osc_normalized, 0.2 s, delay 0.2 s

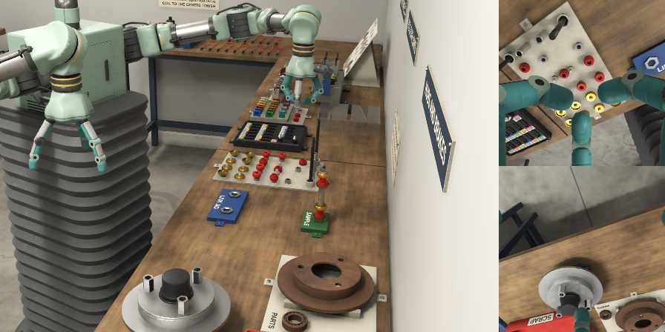R 384 -369 282, 1 0 -100, 55 84 0, 142, tips 0 -82 147, 71 41 147, -71 41 147. L 606 291 258, 0 0 -100, 27 -96 0, 22, tips 0 24 131, 14 -9 127, -14 -9 127. Base. Camera 1246 -1190 776, -43 81 -40, 87 49 3

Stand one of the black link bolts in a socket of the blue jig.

[0.000, 0.000, 0.000, 0.000, 0.000, 0.000, -1.00, 0.000, 0.000, 0.000, 0.000, 0.000, 0.000, 0.000, 0.000, 0.000, 0.066, 0.037, -0.081, 0.003, -0.003, 0.016, 0.41, 0.000, 0.000, 0.000, 0.000, 0.000, 0.000, 0.000, 0.000, 0.000, 0.000, 0.000, 0.000]
